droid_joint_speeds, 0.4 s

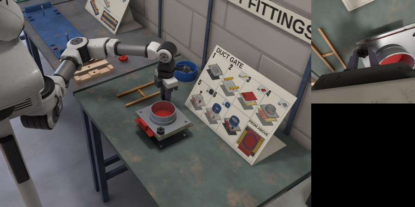R joints -51 93 82 103 86 97 133, 739 -7 101, 0 0 -100, -9 -100 0, 28. Torso joints 624. Base. Camera 88 -928 1030, 42 64 -65, 84 -54 1

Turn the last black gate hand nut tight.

[0.00, -0.01, -0.01, 0.00, 0.01, 0.01, 1.11, 0.64, 0.000, 0.000, 0.000, 0.000]
